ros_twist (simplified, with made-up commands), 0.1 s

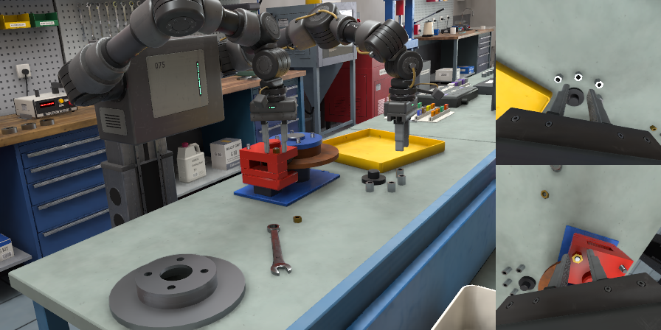R 468 2 144, -1 0 -100, -86 -51 1, 32. L 683 268 112, 0 0 -100, 14 -99 0, 34. Base. Camera 1211 -940 459, -64 71 -29, 76 65 -7

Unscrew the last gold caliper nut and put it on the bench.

right_twist: {linear: {x: 0.001, y: -0.001, z: 0.009}, angular: {x: -0.02, y: -0.08, z: -0.09}}
right_gripper: {position: 0.009}
left_twist: {linear: {x: 0.000, y: 0.000, z: 0.000}, angular: {x: 0.00, y: 0.00, z: 0.00}}
left_gripper: {position: 0.034}
cmd_vel: {linear: {x: 0.000, y: 0.000}, angular: {z: 0.00}}
